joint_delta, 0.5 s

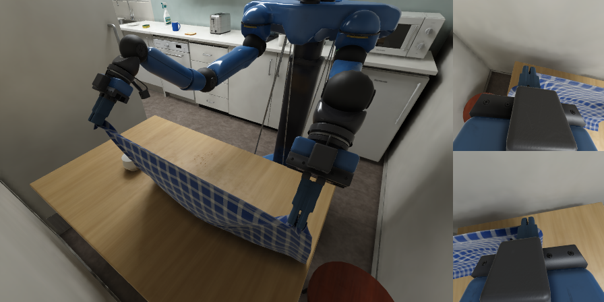R joints 6 74 55 5 -78 -4, 880 -280 1112, 77 0 -63, 0 -100 -1, 2. L joints 6 73 55 3 -78 -1, 879 280 1110, 77 2 -63, 4 -100 3, 2. Torso joints 486. Camera 1093 292 1402, -64 -43 -64, -55 83 -1

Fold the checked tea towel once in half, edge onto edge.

R501628375505570489498 L506635361521577467498
